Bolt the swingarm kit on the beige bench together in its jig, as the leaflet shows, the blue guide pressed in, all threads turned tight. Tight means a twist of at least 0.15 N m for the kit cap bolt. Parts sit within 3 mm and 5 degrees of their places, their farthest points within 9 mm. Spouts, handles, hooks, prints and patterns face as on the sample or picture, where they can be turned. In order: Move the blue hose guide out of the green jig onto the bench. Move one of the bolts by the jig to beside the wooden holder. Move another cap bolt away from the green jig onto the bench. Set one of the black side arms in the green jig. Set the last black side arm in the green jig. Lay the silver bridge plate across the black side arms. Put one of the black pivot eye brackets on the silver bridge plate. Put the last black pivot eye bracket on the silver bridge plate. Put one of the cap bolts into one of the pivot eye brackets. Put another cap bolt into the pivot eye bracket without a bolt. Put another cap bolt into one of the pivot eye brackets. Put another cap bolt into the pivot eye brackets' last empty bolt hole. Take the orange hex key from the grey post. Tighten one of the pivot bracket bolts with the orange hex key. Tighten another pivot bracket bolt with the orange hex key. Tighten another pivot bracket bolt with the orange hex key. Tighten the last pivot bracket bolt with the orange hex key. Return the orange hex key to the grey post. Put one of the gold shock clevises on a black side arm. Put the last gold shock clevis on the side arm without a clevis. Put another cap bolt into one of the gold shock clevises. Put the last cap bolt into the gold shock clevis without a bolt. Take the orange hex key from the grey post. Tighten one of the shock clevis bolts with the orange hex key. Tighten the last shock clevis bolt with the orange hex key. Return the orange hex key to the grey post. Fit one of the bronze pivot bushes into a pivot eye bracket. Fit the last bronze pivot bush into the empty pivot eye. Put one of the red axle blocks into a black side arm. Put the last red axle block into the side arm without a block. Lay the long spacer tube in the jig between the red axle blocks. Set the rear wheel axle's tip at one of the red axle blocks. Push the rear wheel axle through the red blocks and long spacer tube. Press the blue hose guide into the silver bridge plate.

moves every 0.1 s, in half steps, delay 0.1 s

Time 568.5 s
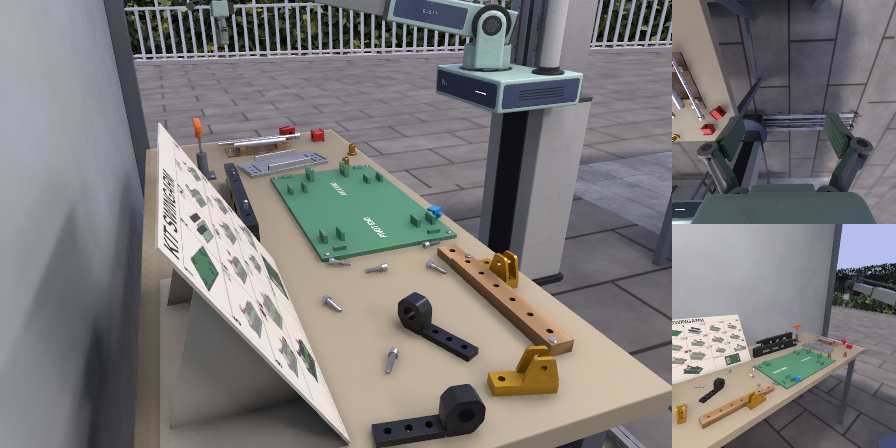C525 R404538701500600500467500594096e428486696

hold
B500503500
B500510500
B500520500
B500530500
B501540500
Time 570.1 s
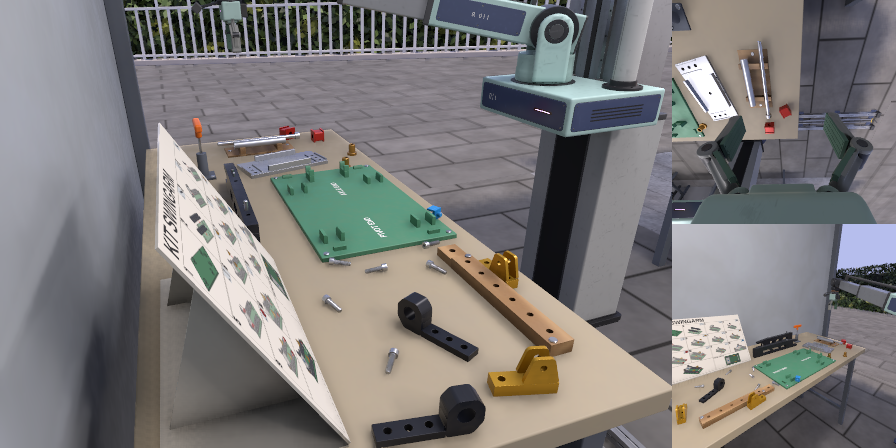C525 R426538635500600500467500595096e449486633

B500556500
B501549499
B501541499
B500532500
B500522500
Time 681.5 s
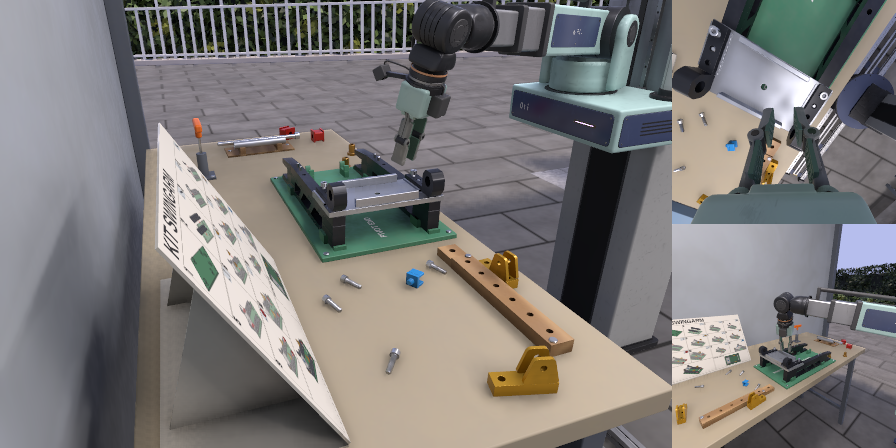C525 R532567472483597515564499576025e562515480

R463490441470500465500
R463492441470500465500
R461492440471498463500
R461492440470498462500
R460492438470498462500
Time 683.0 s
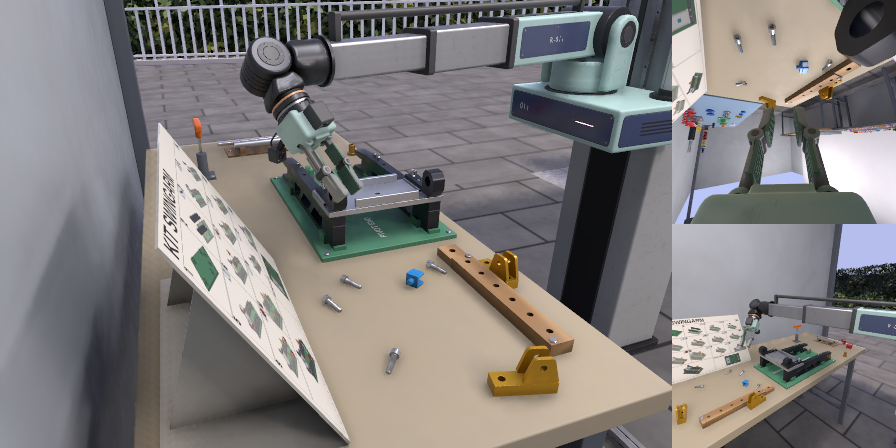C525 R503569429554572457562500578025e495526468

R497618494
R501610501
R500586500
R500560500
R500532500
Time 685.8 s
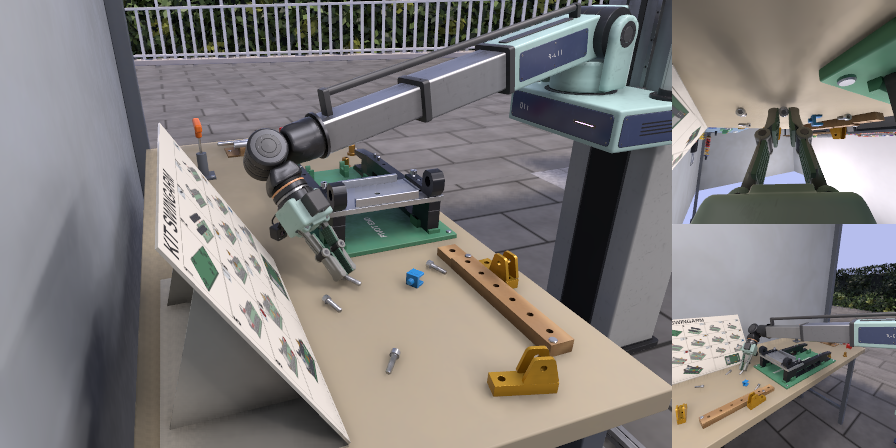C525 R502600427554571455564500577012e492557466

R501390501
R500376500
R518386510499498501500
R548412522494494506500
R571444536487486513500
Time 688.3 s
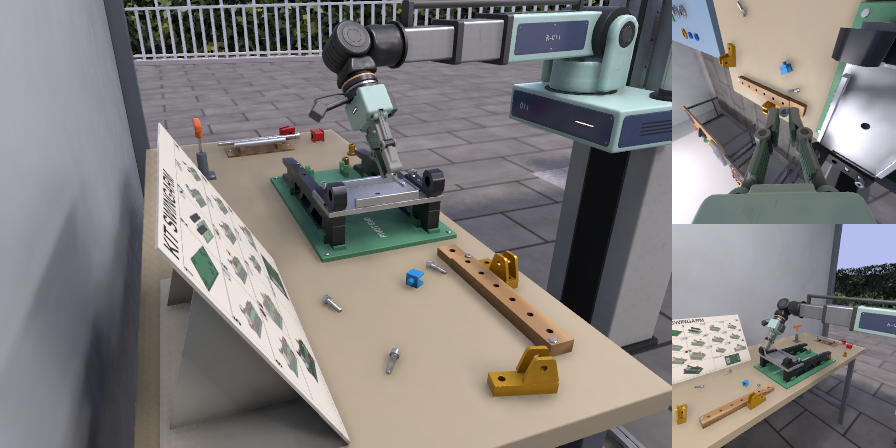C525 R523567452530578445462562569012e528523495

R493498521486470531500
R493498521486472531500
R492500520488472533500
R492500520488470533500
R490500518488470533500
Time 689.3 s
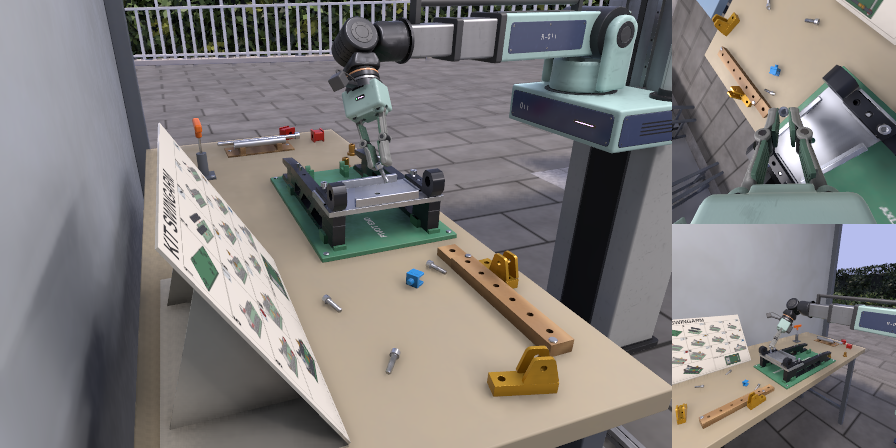C525 R519566461516579441413540530012e532522505

R479504519492470534500
R476504519492472534500
R470504519492472534500
R462506519493472535500
R451510516493470535500
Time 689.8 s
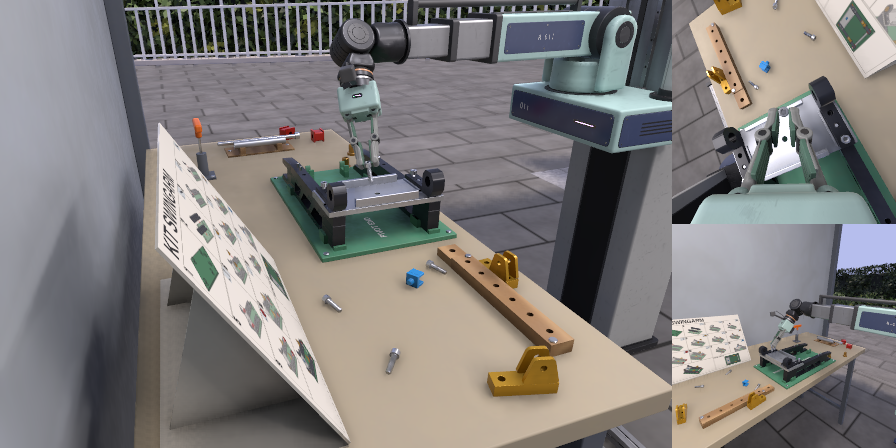C525 R514567465509579439402517507012e532523510

R435516512496476530500
R421522504496484518500
R425524496499492510500
R446526492
R470520493
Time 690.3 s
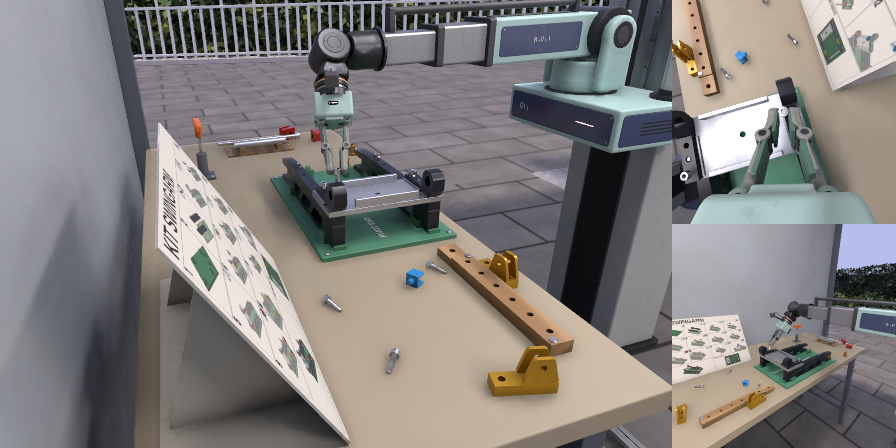C525 R499571467505578438400500493012e521526512

hold
R497504500
hold
hold
hold
R500504500
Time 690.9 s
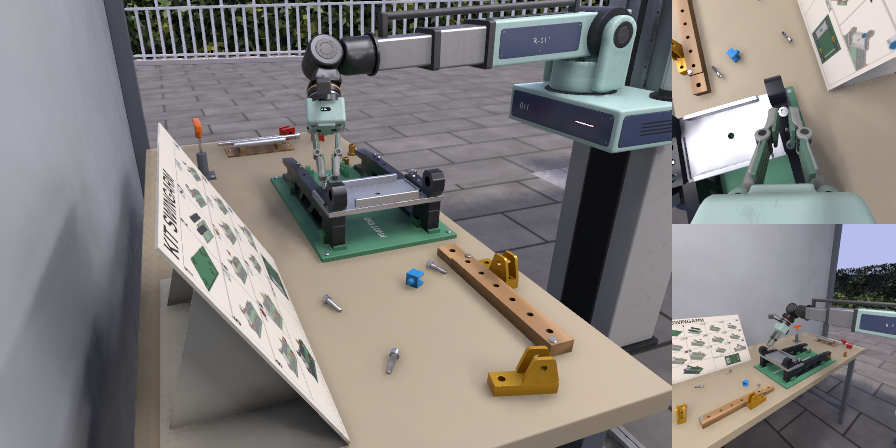C525 R497573466504578438400500493012e518528511

R500510500501502499500
R499514499
R499514499
R500510500
hold
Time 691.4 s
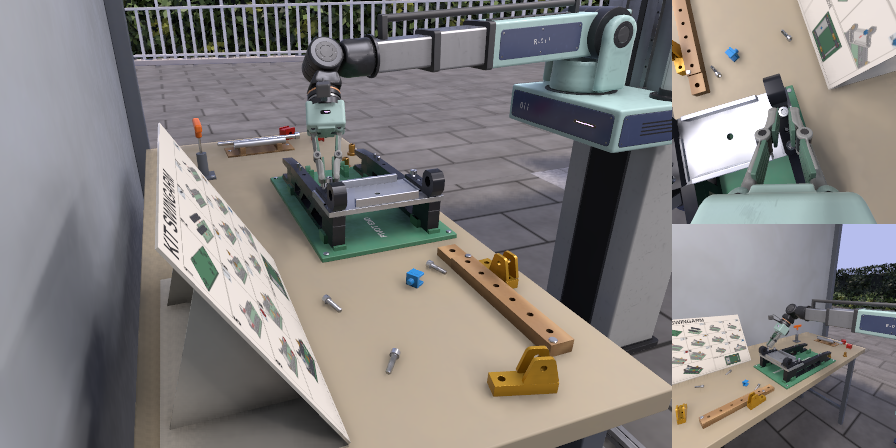C525 R497574466504578438400500494012e518529511

hold
R500504500
R500500500
R499498501
R500498503
R500500503
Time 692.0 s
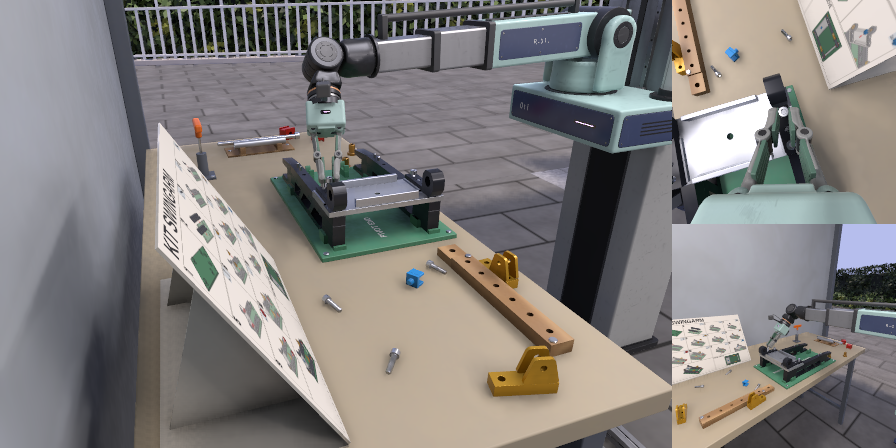C525 R497574466504578438400500494012e518529511

R500504503
R500508500
R500510500
hold
hold
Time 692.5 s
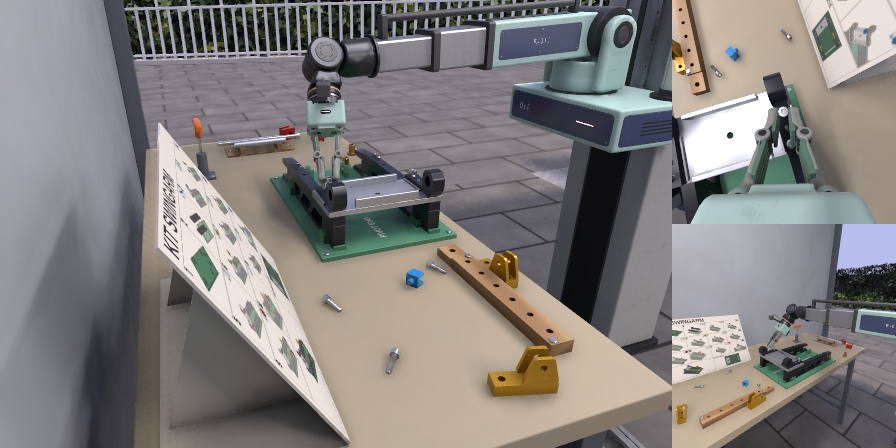C525 R497574467504578438400500494012e518529511

R500504500
R499500499
R500498494
R500498492
R500500492
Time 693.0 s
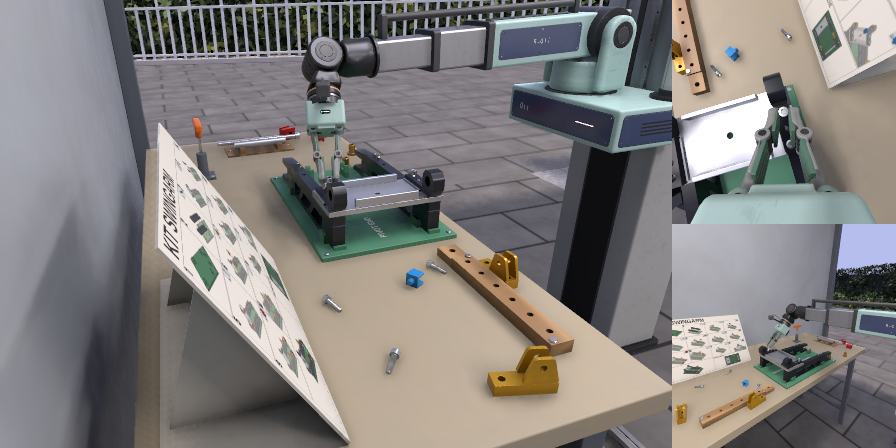C525 R497574466504578438400500494012e518529511

R500504497
R500508500
R500510500
hold
hold
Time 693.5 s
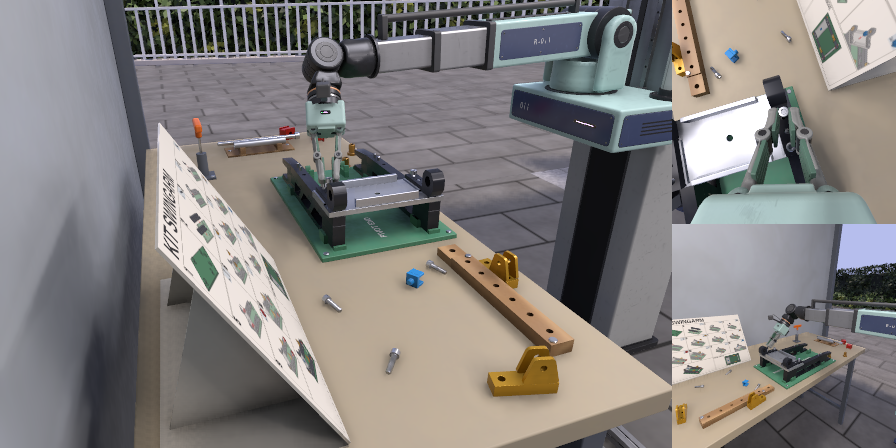C525 R497574466504578437400500494012e518529510

R500504500
R500500500
R500498506
R500498511
R500500511
R499504507
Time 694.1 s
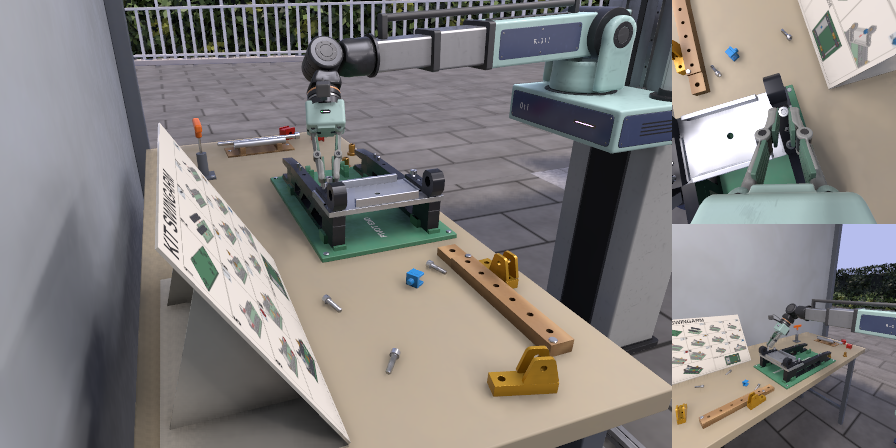C525 R497574467504578438400500494012e518529511

R500508503
R500510500
hold
hold
R500504500
R500500497
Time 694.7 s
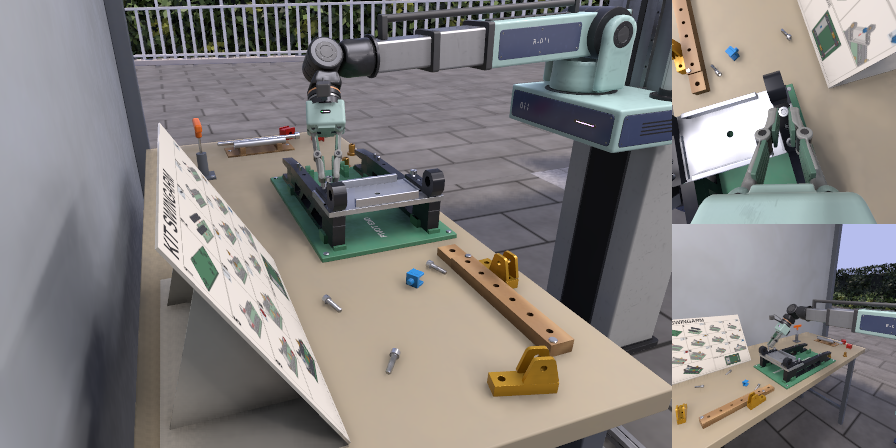C525 R497574467504578437400500494012e518529512

R500498492
R500498483
R501500484
R500504492
R500508497
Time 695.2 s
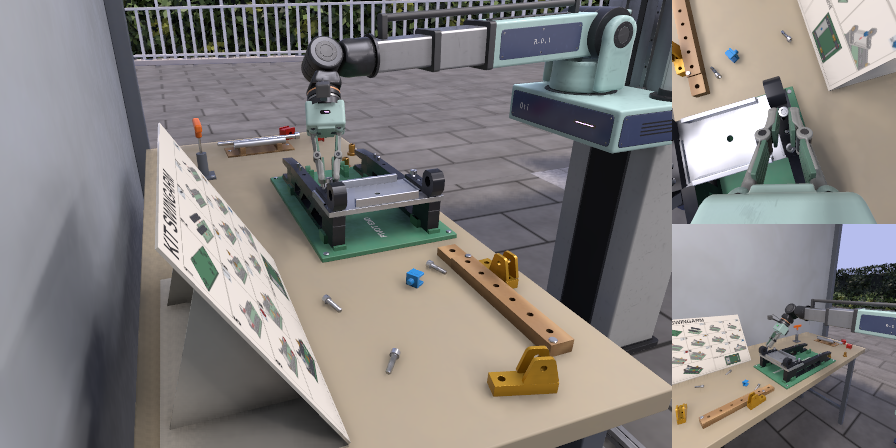C525 R497574465504579438400500493012e518529510

R500510500
hold
hold
R500504500
R500500500
R501498504
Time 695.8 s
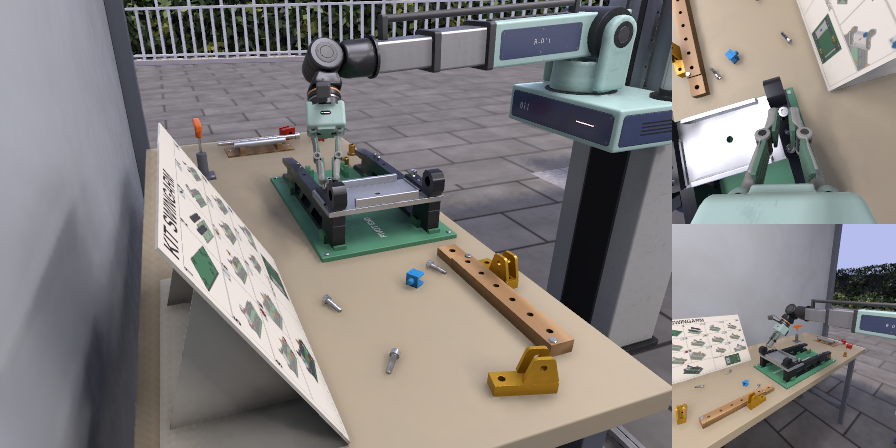C525 R497574465504578437400500494012e518529510

R501498507
R501500507
R501504504
R501508501
R500508500
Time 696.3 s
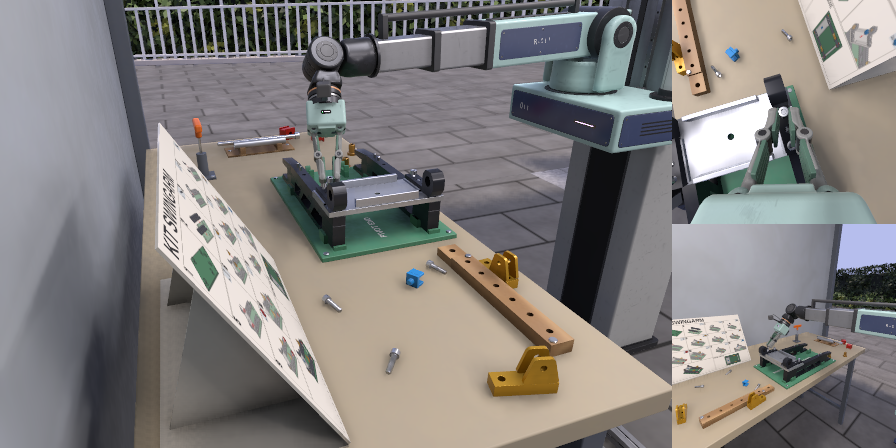C525 R497574466504578438400500494012e518529510

R500506500
hold
R500502500
hold
hold
R500508500
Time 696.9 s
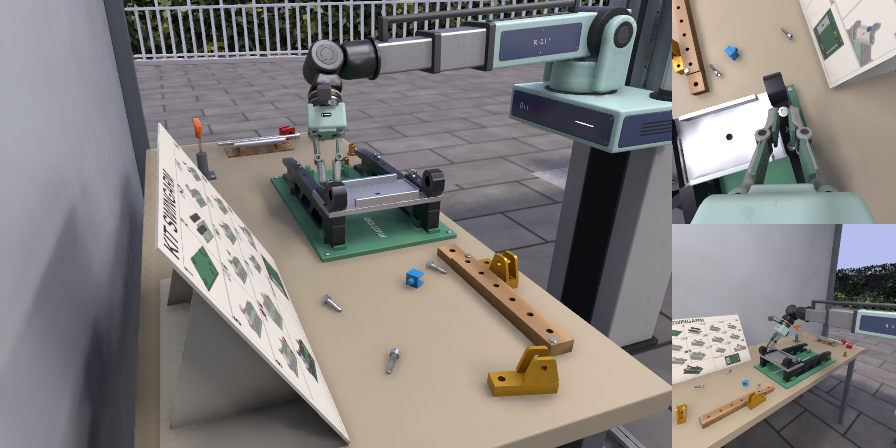C525 R497576466504578438400500494012e518530510

R500514500
R500520500
R500520500
hold
hold
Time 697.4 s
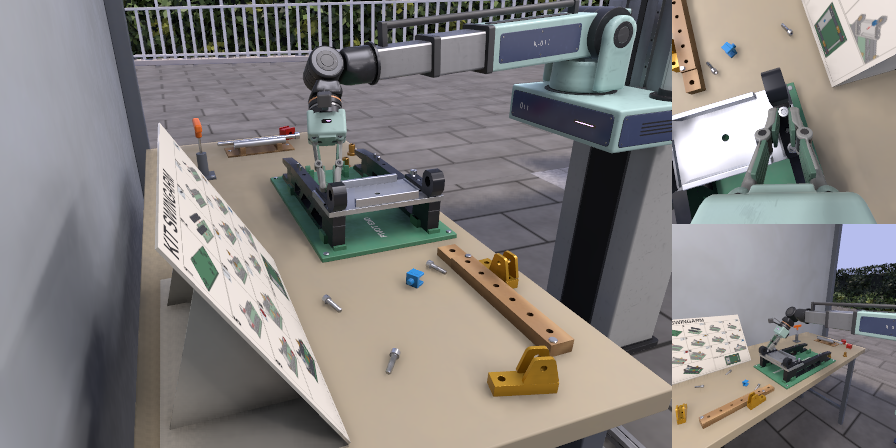C525 R497579466504578438400500493012e518533510

R500502500
hold
hold
R500500500500500500513
hold
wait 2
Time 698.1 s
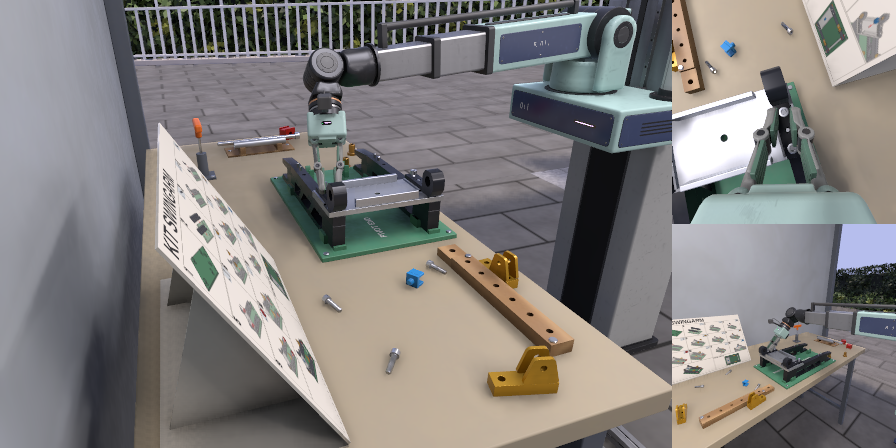C525 R497579466504578438400500494023e518533510

R500490500
R500472500
R503448491500502500500
R507426476503504500500
R514426446507508499500
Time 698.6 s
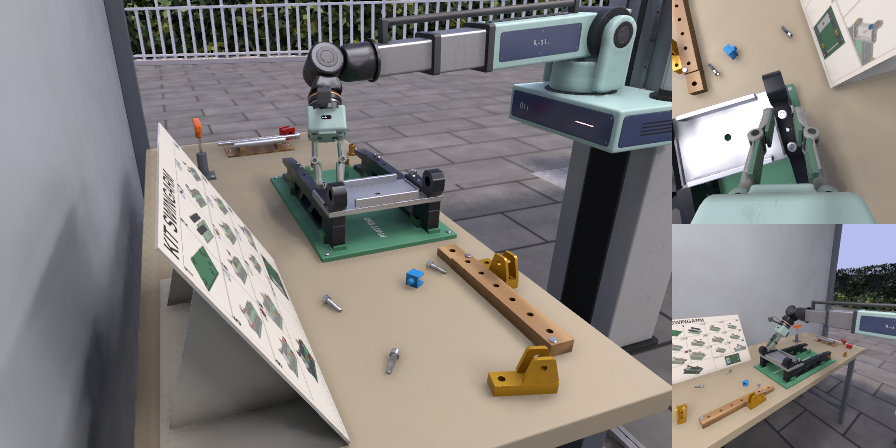C525 R497575466504578438400500494025e518530510

R522444412511512497500
R529472388513514496500
R531496374514516497500
R533510372514518497500
R533520372513518498500
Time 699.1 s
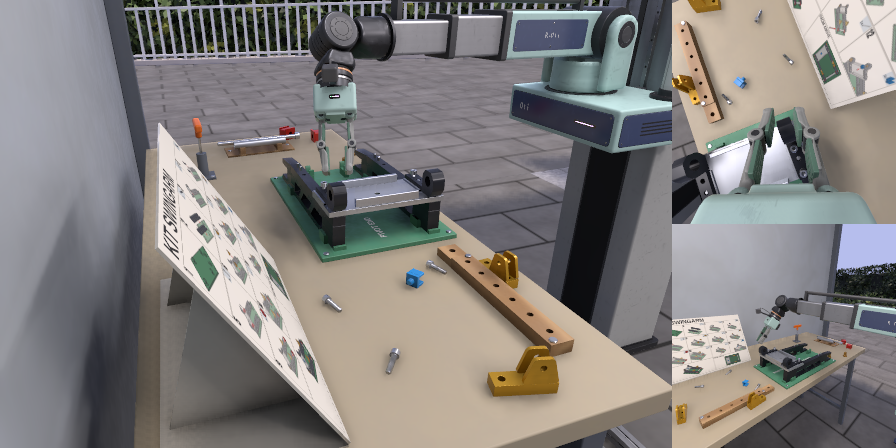C525 R502565448501583444400503502025e523519492

R531528374513518498500
R531534377513518498500
R531540377513516498500
R530542378511516500500
R531546380511516500500
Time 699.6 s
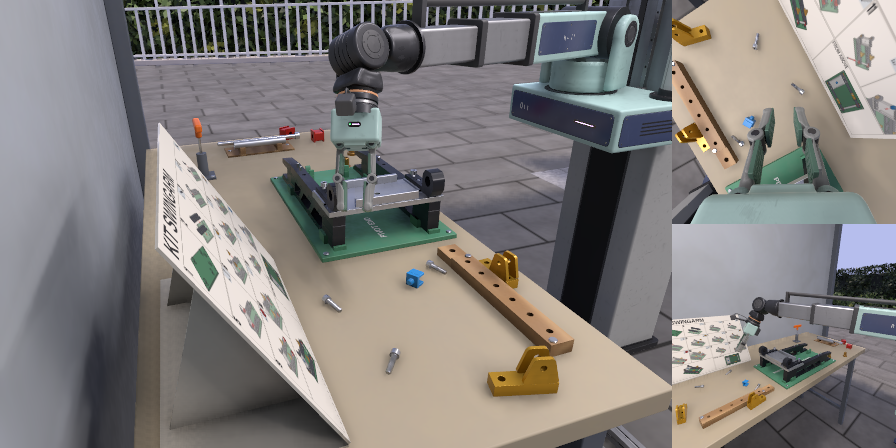C525 R508571420495588454401503516025e530521463

R530548381511516500500
R532552382510514501500
R530556384510512501500
R529560391507510501500
R525560404504508501500
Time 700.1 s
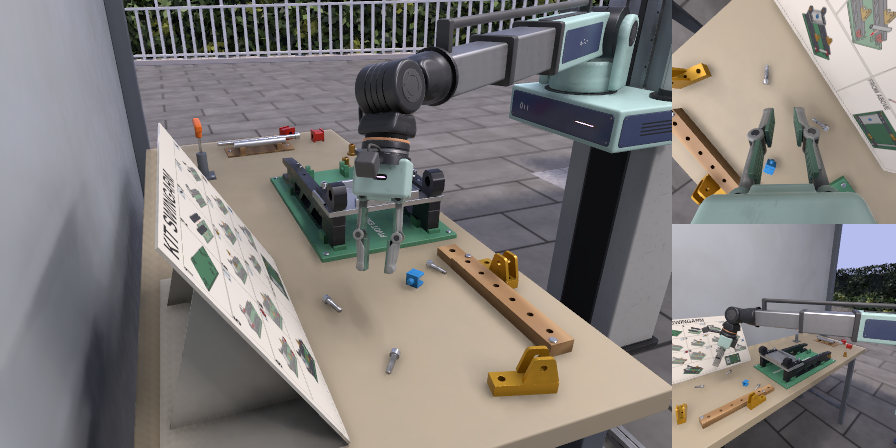C525 R515582394490592462404501527025e537529435

R518558428
R511546457500502500500
R504532482
R501518496
hold
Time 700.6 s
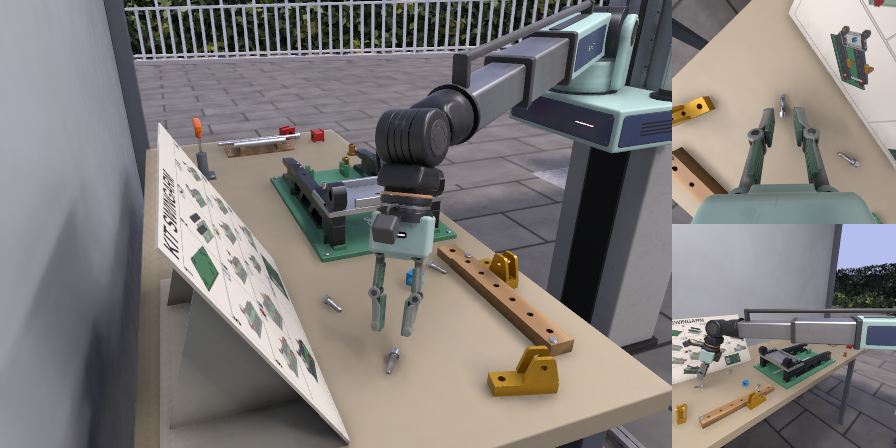C525 R518593380488593465405500531025e540539420

hold
hold
R501508496500504500500
R503520494500510500500
R503534494
R501540496500506500500
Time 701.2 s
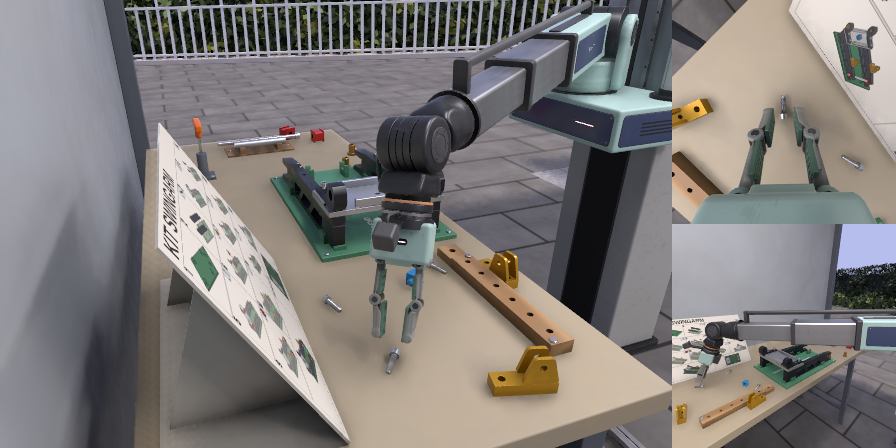C525 R518595379488593465406500533025e540540419

R499538499
R500530500
R500518500
hold
hold
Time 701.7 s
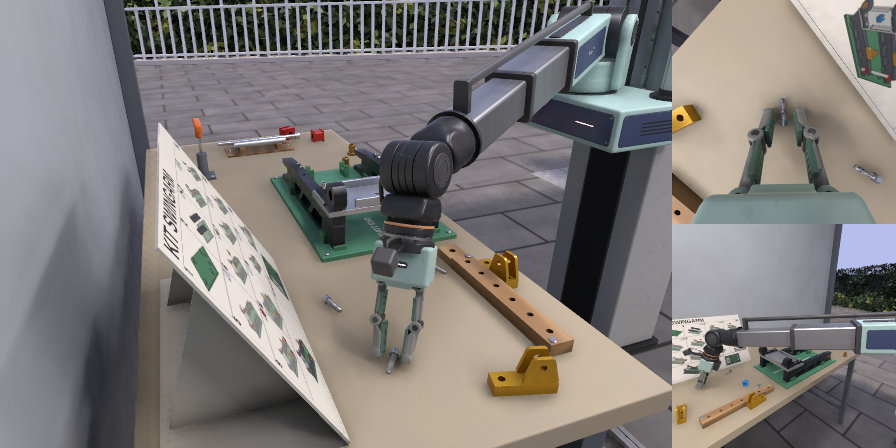C525 R519602379487593465406500535025e541547418

hold
R500500500500500500475
hold
hold
hold
hold
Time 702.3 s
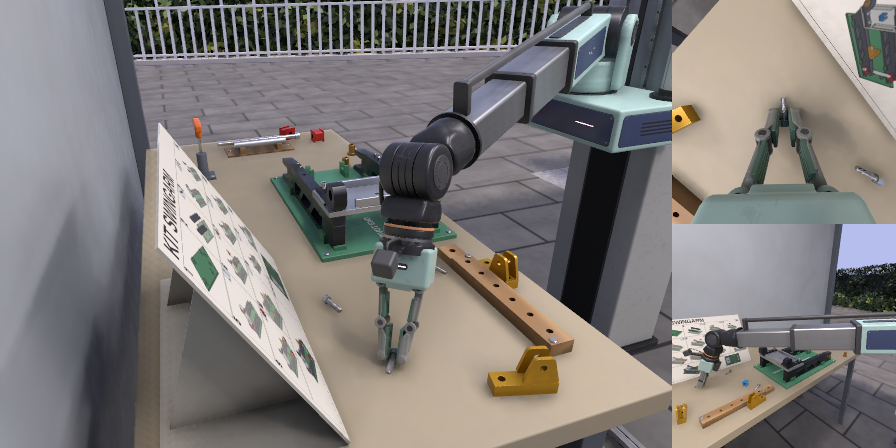C525 R519603378487593465406500535012e541547418

hold
R501498501
R506484503
R513470507
R538460527
R561456552
R567454580
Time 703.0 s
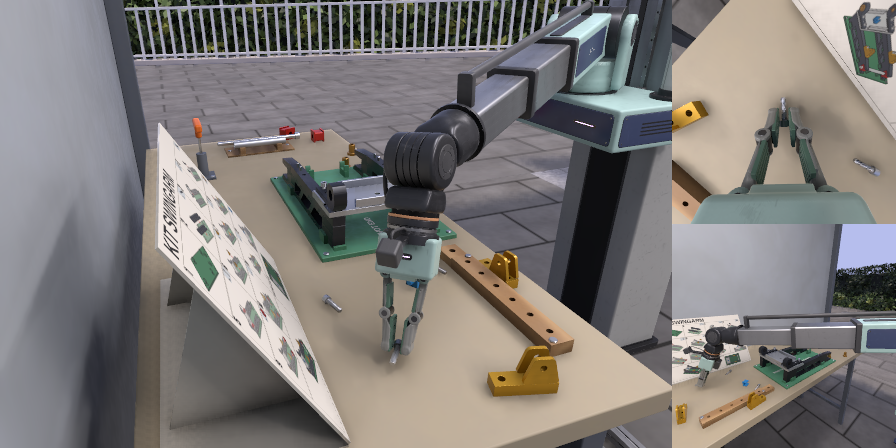C525 R521599380487593465406500535012e543544420

R555450601
R534448614
R518448621
R504450624
R493454625
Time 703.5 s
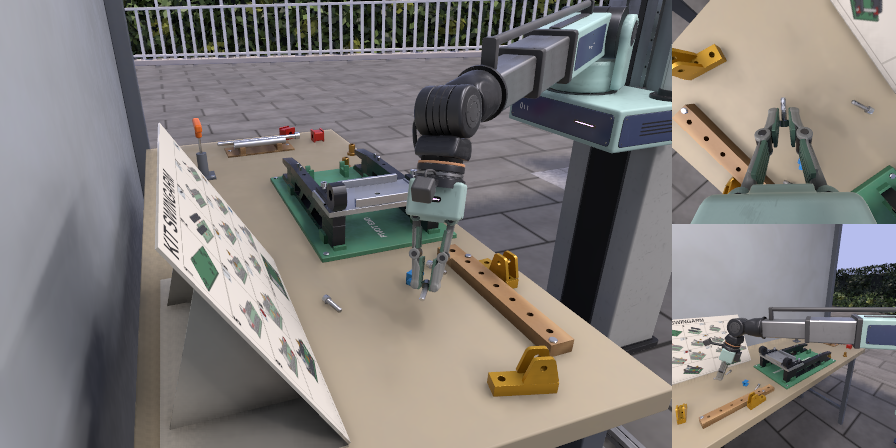C525 R532588401487593465406500535012e555534441

R486454623
R481456625
R480460626501502499500
R480462623500504497500
R484468610496512490500
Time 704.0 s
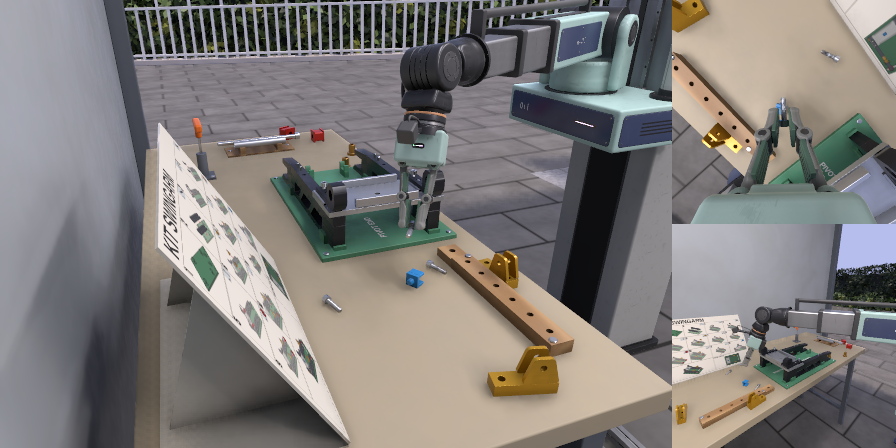C525 R529578428487593465406500535012e554525466

R485474592491522483500
R491482569488530475500
R493488552488534472500
R496492541488534469500
R497492537490534470500
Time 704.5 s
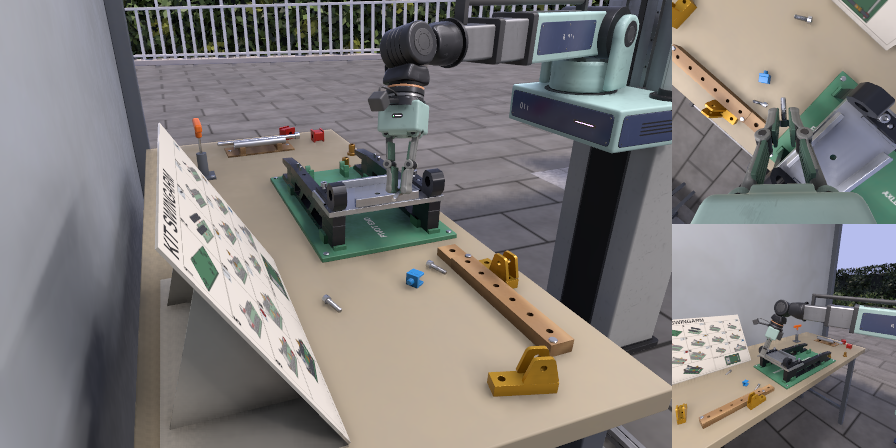C525 R527573448493592460414515549012e550521485

R499492533491534469500
R499494530491534469500
R499496527491532469500
R499496527491532469500
R500496525493532468500
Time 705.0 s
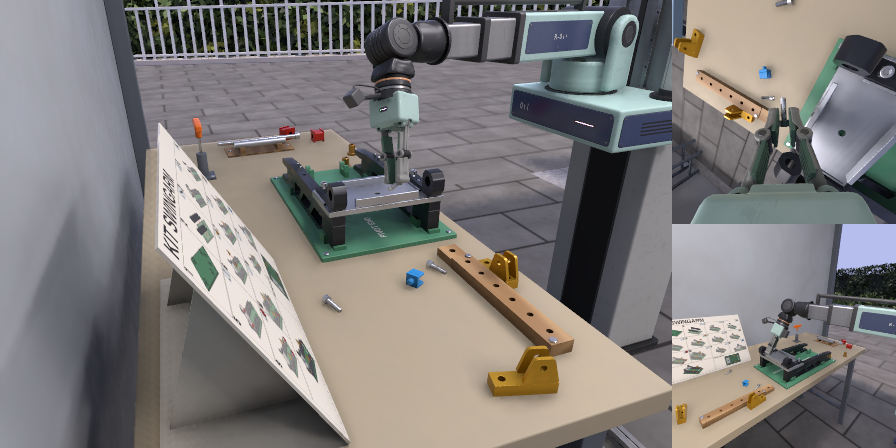C525 R526571455503589454435537567012e546521495

R502496524494532466500
R503496523494530466500
R503496523495530465500
R502496521495530465500
R502496521497530466500
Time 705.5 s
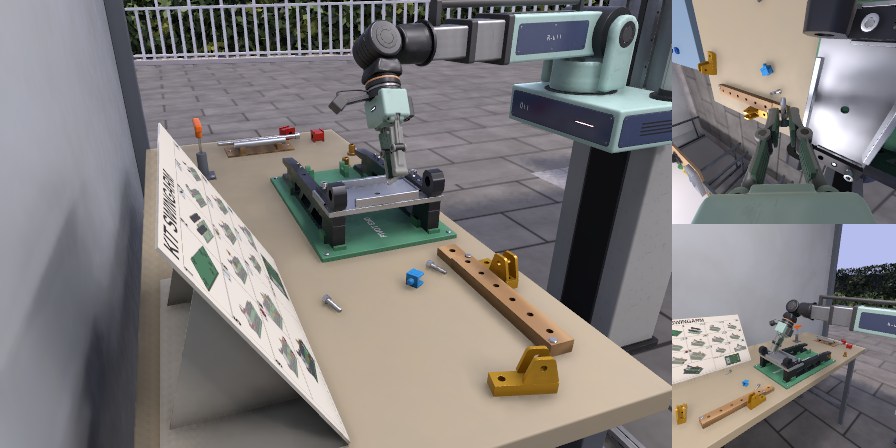C525 R527570459512585448461552576012e541523502

R502498521498530465500
R504498521498530465500
R503498520500530463500
R504498518500528463500
R504498518500526463500
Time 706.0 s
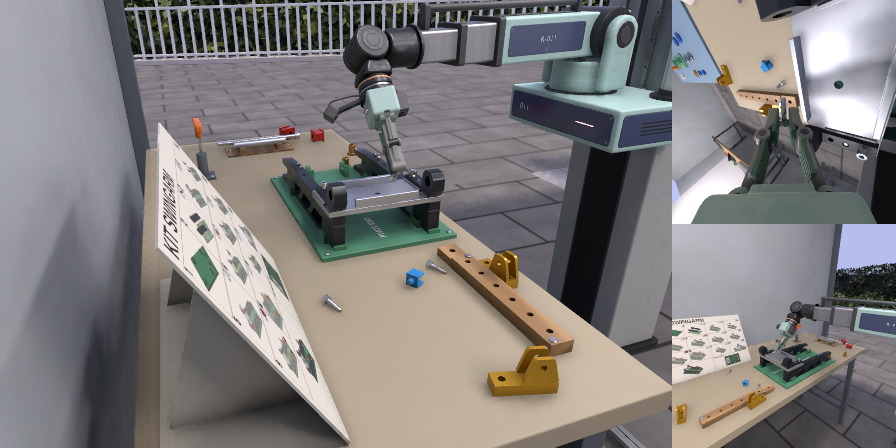C525 R527570465522578442498560580012e537525509

R506500520500526463500
R506500520501526462500
R507500518504526462500
R507500518504526462500
R507500518504524462500
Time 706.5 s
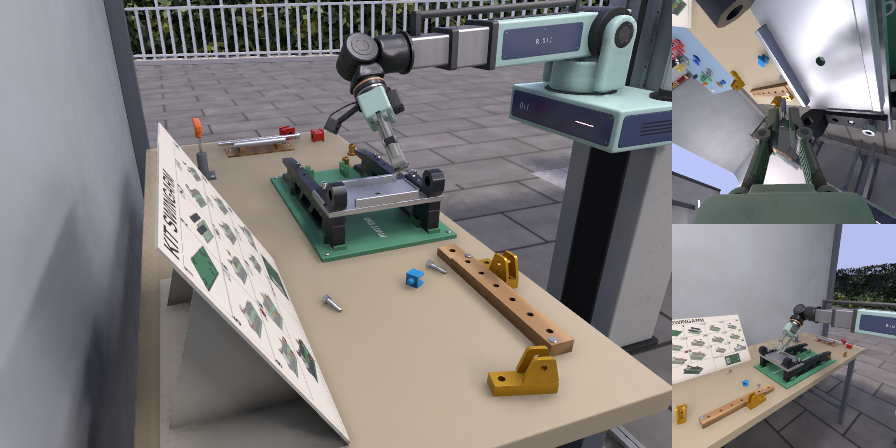C525 R529569469531571437530556577012e534528514

R509500520504524462500
R510500518505522460500
R510502518505522460500
R513502518507522459500
R513504518507522459500
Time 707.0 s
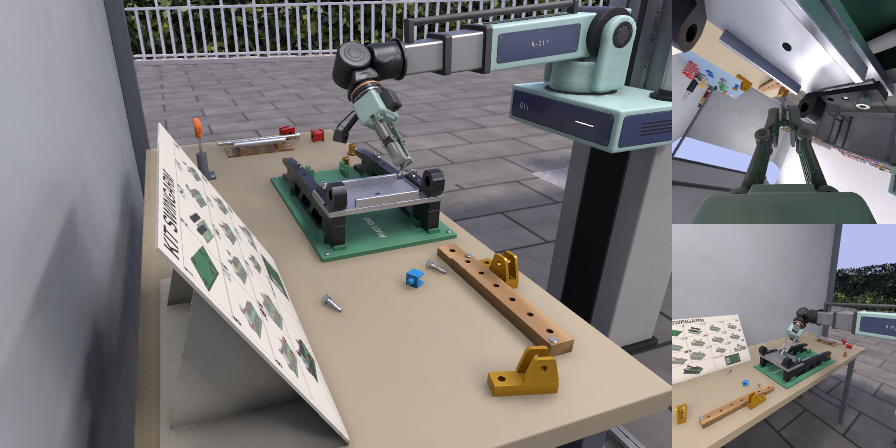C525 R531570473539563433558540571012e532532520

R516504521507520459500
R519506521507520459500
R524508521508518460500
R531512522510516462500
R536514524508514466500
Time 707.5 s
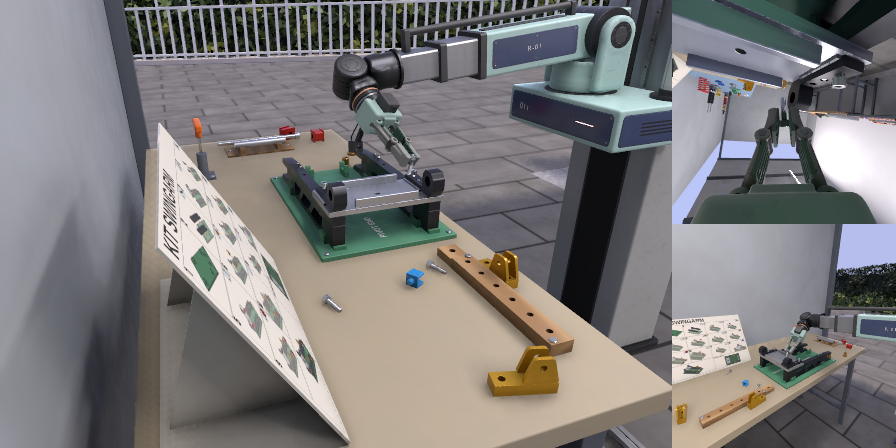C525 R534571477546553429577515561012e532538525

R533520518505510477500
R526522514
R514516506501502496500
R506508503
hold
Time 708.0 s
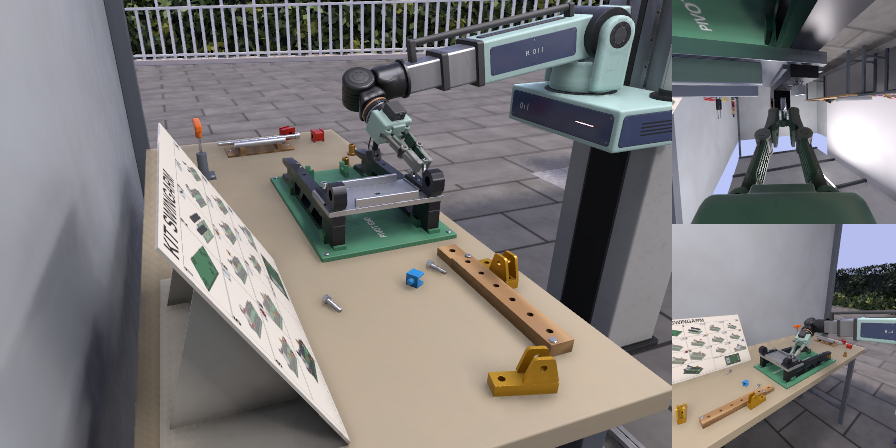C525 R541574481549548427583500556012e536544529

hold
R500506500
R500510500501498499500
R500514500
R500514500
hold
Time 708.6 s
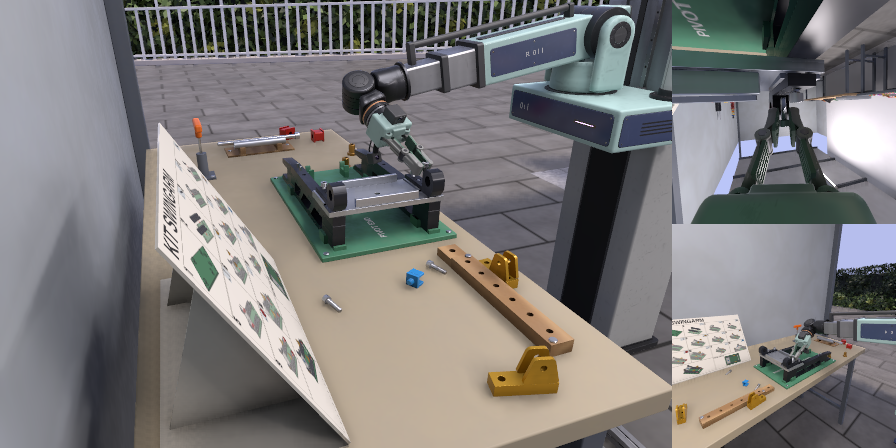C525 R541576481550547428582499557012e536545529

hold
hold
hold
R500506500
R500510500
R500514500
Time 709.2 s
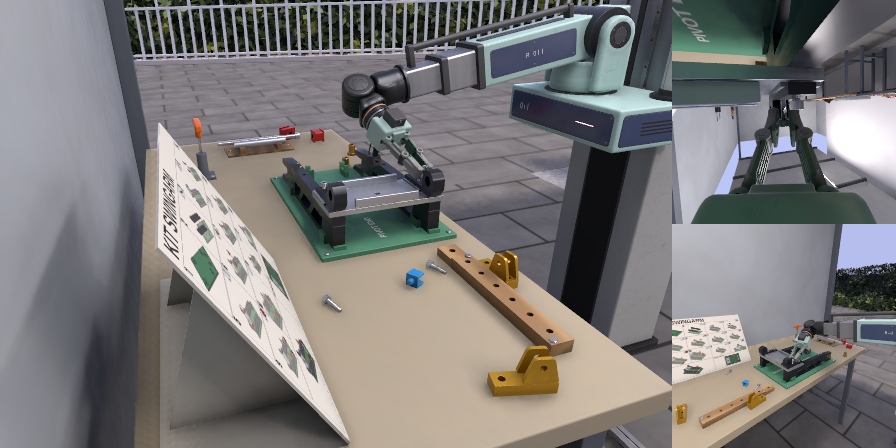C525 R541578481550548428582499557012e536546529

R500512500
R500508500
R500504500
hold
hold
R500500500500500500511
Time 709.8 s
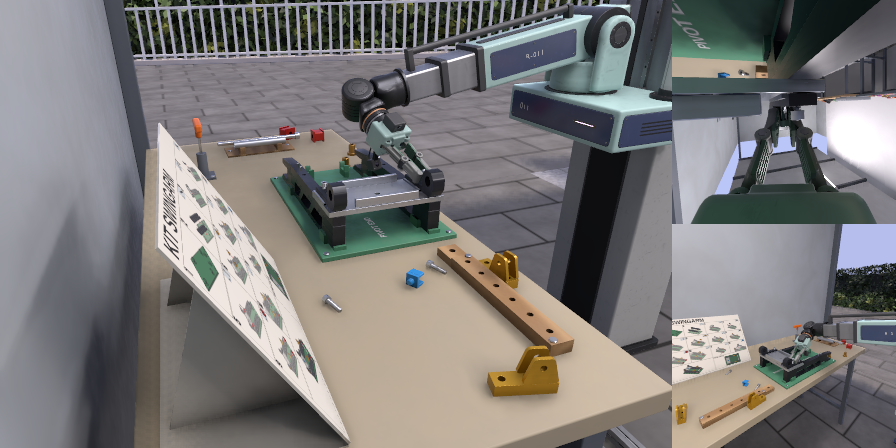C525 R541580481550548428582499557012e536548529

hold
hold
hold
R500490500
R500472500
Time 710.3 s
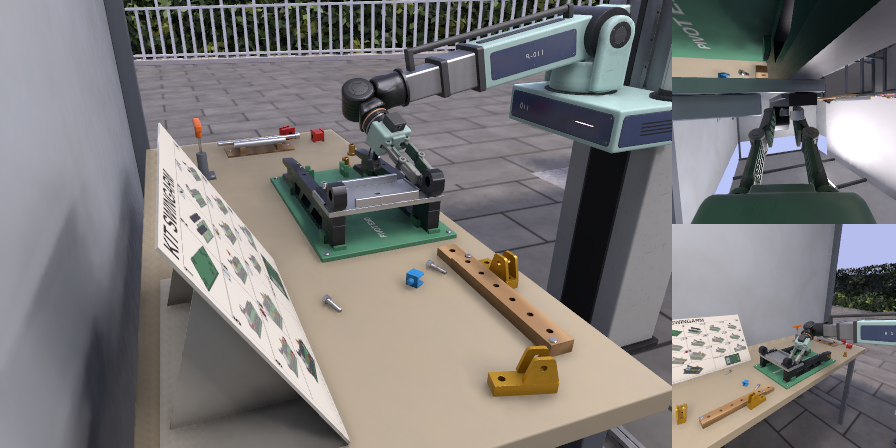C525 R541580481550548428582499557023e536548529

R497458500501498507500
R493456501502494516500
R489464500503490525500
R484474502505484532500
R482484502507482538500
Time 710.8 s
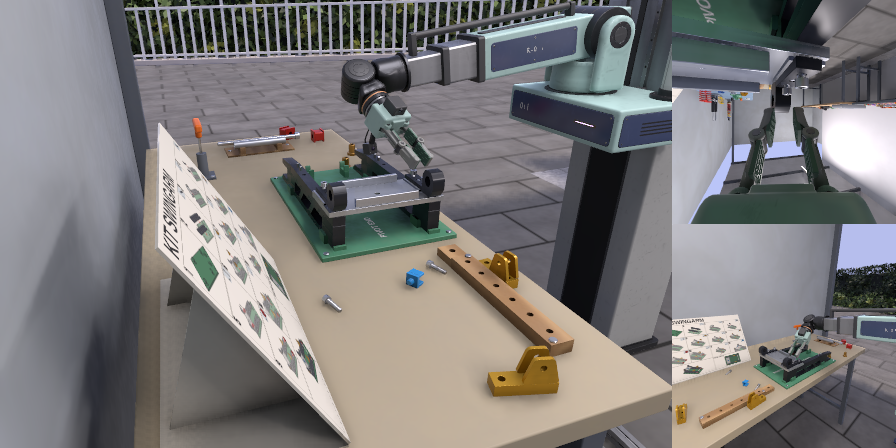C525 R540573481548552430581505559023e536540528

R480490503507480538500
R480494503507478538500
R480496503509476537500
R482496502509476537500
R480496500510474535500
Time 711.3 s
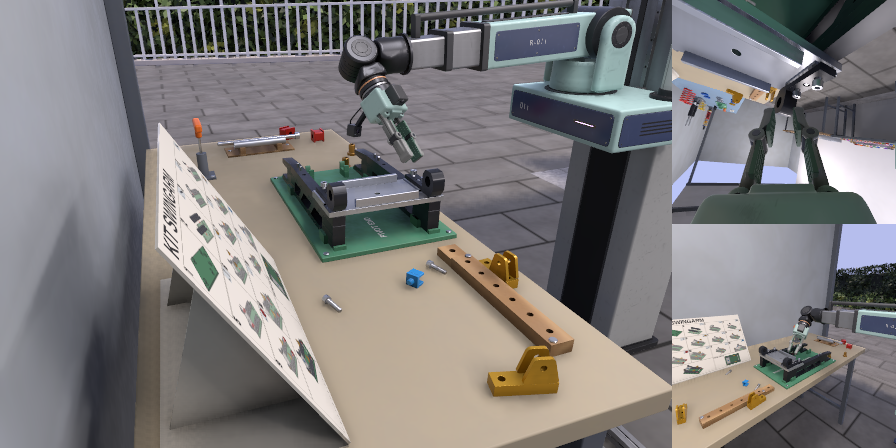C525 R535570481541570442565523573023e536530523

R479498502510474535500
R479498502512472534500
R480500503512472534500
R480500503513472532500
R480500503513472532500
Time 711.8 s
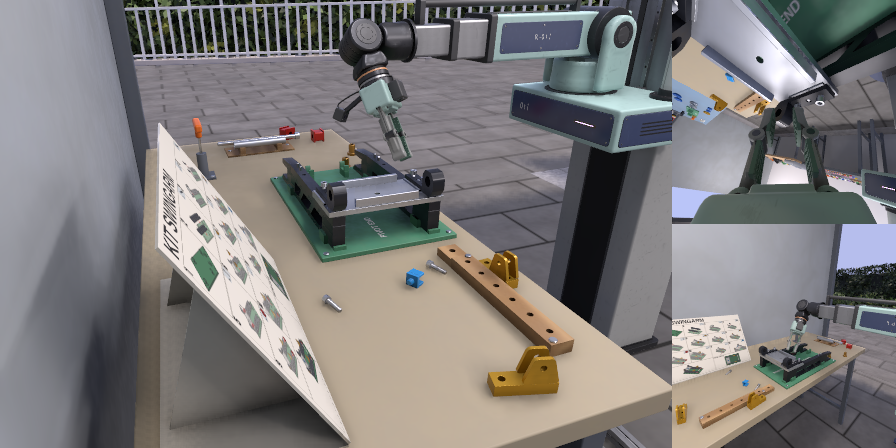C525 R531570482531584456541530586023e536523517

R479502502513470530500
R479502502514468528500
R477502503516468527500
R477502503517468525500
R477502503517468525500
